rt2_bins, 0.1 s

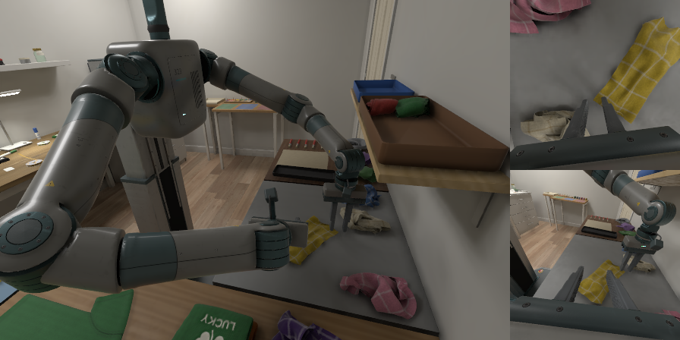R 501 -237 934, -3 87 -50, 100 4 0, 55. L 658 -49 786, -3 -1 -100, -99 -13 3, 32. Camera 591 -769 1377, -27 85 -46, 96 28 -5

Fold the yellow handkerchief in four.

0 128 128 128 128 128 128 146 128 128 126 128 128 128 190
